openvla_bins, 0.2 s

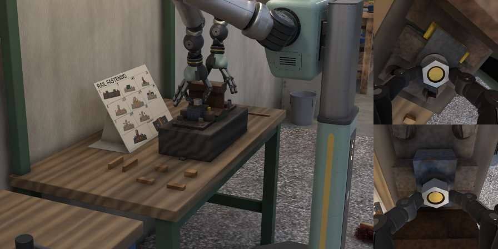R 115 -146 2310, -7 99 14, 93 11 -34, 28, tips 0 -24 144, 23 84 142, 0 22 146, -23 84 141. L 41 -98 2160, 7 89 45, 99 -12 8, 29, tips 0 24 145, 23 -86 141, 0 -23 146, -23 -88 141. Base. Camera 752, 0 -95 -30

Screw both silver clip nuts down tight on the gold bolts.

128 128 128 130 96 124 59 128 127 128 128 129 128 128 130 128 128 128 128 128 128 128 126 99 113 59 128 129 128 128 128 128 128 127 128 128 128 128 128 128 128
